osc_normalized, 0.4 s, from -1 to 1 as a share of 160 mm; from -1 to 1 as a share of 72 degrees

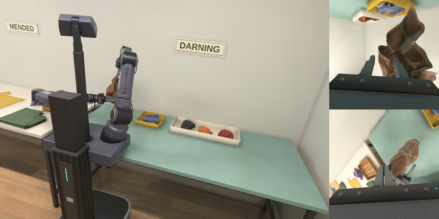R 515 49 435, 28 41 -87, -49 -71 -50, 2. L 450 67 234, 50 -86 -7, 86 51 0, 46. Base. Camera -981 -722 861, 89 22 -40, 27 -96 8

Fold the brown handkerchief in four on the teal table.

[0.000, 0.000, 0.000, 0.000, 0.000, 0.000, 0.94, 0.006, -0.009, -0.006, 0.000, 0.000, 0.000, 0.79, 0.000, 0.000, 0.000]
